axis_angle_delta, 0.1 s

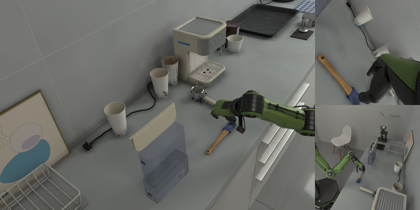R 488 -501 89, -21 -39 -90, 76 -64 10, 32, tips 15 14 124, 15 79 125, 6 44 75, -10 41 65. Camera 741 329 868, 0 -78 -62, -99 9 -11

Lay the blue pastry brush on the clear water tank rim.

position: -1.5 -1.9 -2.9; rotation: 0.15 0.63 -0.76 5.9; gripper: 3.2; thumb: 0.0 0.0 0.0; index: 0.0 0.0 0.0; middle: 0.0 0.0 0.0; ring: 0.0 0.0 0.0
